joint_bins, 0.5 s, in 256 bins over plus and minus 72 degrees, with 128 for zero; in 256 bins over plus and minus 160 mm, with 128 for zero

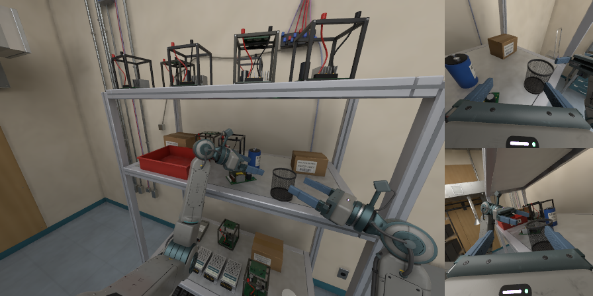R joints 34 -5 119 -115 74 -17, 594 -30 1434, 44 89 13, 89 -42 -17, 110. L joints 53 8 104 -122 96 -18, 682 134 1435, 53 -76 -38, -82 -57 0, 110. Torso joints 924. Camera 142 37 1680, 88 37 -31, 39 -92 0

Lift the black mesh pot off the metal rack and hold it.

128 128 128 128 128 128 255 126 122 134 123 132 131 255 128
